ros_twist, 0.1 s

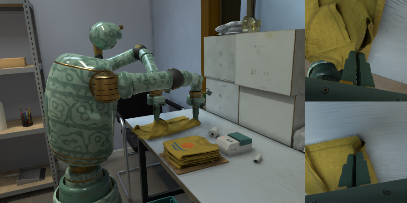R 643 1 800, 0 1 -100, 13 -99 -1, 3. L 390 -36 847, -1 0 -100, 12 -99 0, 4. Base. Camera -52 -1160 1228, 34 91 -24, 93 -37 -6

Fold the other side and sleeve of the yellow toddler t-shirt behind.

right_twist: {linear: {x: 0.000, y: 0.036, z: -0.009}, angular: {x: 0.00, y: 0.00, z: 0.00}}
right_gripper: {position: 0.006}
left_twist: {linear: {x: -0.013, y: 0.090, z: -0.013}, angular: {x: 0.00, y: 0.00, z: 0.00}}
left_gripper: {position: 0.006}
cmd_vel: {linear: {x: 0.000, y: 0.000}, angular: {z: 0.00}}
